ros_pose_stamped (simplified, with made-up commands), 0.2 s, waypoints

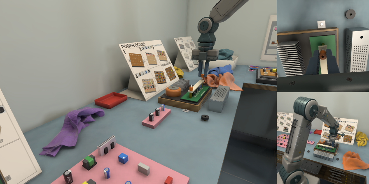R 496 -140 906, 0 0 -100, -100 -1 0, 14. Base. Camera 309 660 1105, 56 -76 -35, -81 -58 -4
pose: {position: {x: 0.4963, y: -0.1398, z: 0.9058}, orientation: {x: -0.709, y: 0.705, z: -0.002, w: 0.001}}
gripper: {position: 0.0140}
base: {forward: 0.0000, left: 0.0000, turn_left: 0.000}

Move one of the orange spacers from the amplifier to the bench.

pose: {position: {x: 0.4937, y: -0.1414, z: 0.9284}, orientation: {x: -0.709, y: 0.705, z: -0.002, w: 0.001}}
gripper: {position: 0.0091}
